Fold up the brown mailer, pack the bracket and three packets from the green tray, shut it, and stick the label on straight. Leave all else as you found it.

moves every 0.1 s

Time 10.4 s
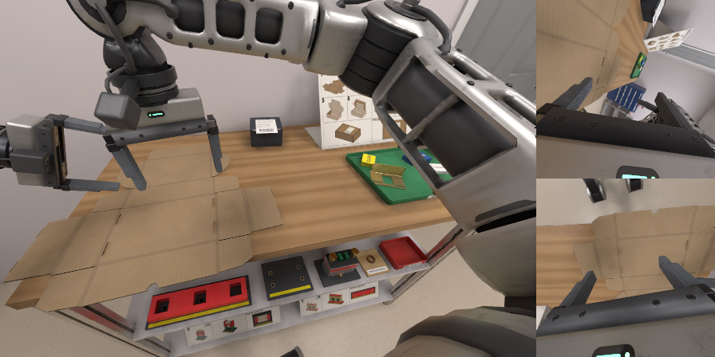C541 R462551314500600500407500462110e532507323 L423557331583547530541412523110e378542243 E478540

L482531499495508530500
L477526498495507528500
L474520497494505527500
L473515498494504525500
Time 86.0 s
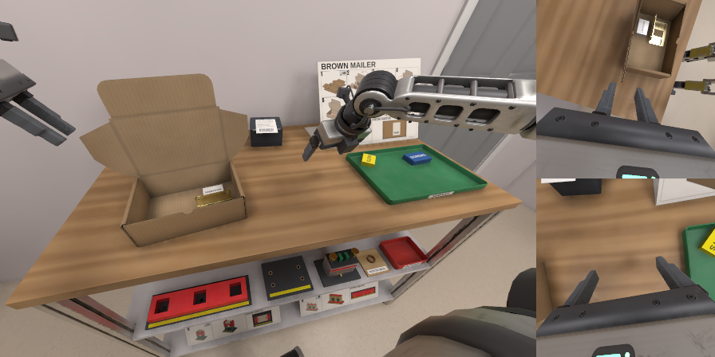C541 R540574367484587546595501531101e605522301 L399544337543589515532500405034e392519263 E478540

R566507517500501499500
R567507518
R567507518500501500500
R566507517
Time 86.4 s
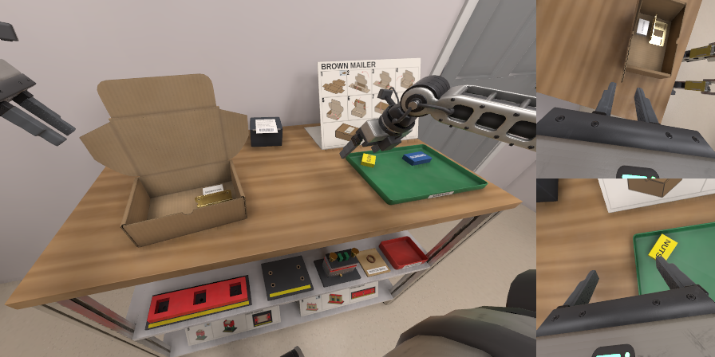C541 R568577375485587546596501529101e614530289 L399544337543589515532500405034e392519263 E478540

R566507517500501499500
R566506517
R567507517
R567506517
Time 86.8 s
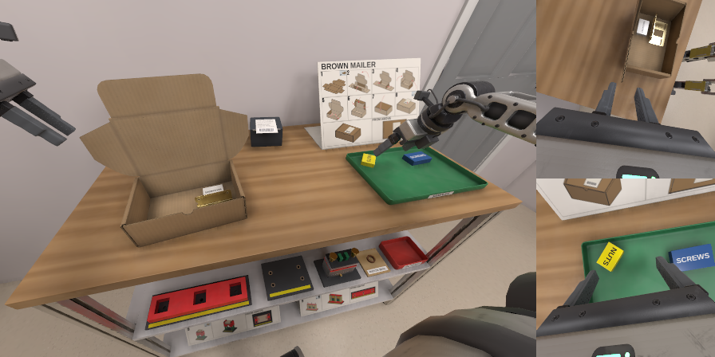C541 R593579381486588546596501529101e616532285 L399544337543589515532500405034e392519263 E478540

R565507517500501500500
R560506516
R553506514e487491521
R537504510e489491518 Le500499499
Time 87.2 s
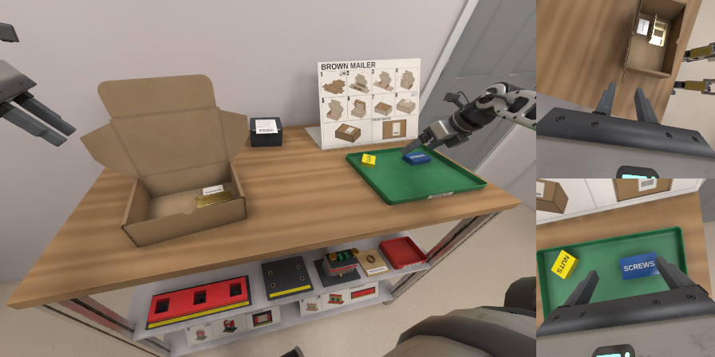C541 R622583388485588546596501528101e613530292 L399545337543589515532500405034e391519263 E478540

R520501506e492494512
R508500503
R502501501500501499500
hold
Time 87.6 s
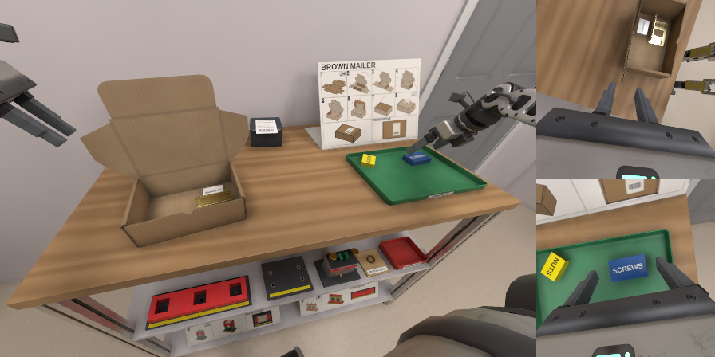C541 R625583389486588546596500528101e610529295 L399545337543589515532500405034e391519263 E478540

hold
R500511501
R501523501500501500500
R501526501
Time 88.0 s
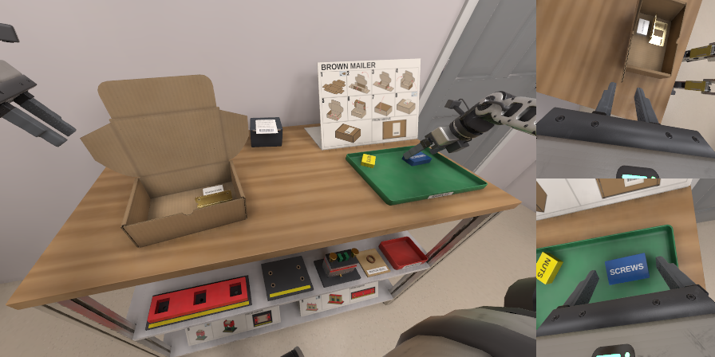C541 R625589389487588546596500527101e610530296 L399545337543589515532500405034e392519263 E478540

R500521500500501500466
R500512500
hold
hold
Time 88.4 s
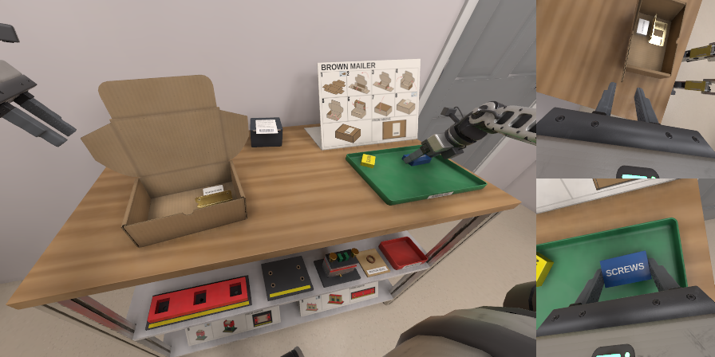C541 R625593390487587547597500526075e609531297 L399545337543589515532500405034e392519263 E478540

R499499500
R499481500
R497462499500499500490
R484459496
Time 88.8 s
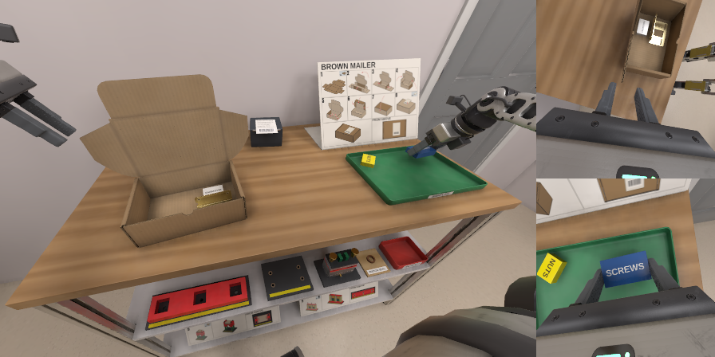C541 R624583389487587547596500527075e611529295 L399545337543589515532500405034e392519263 E478540

R468470492
R452483488
R441491485500499500500
R435494484
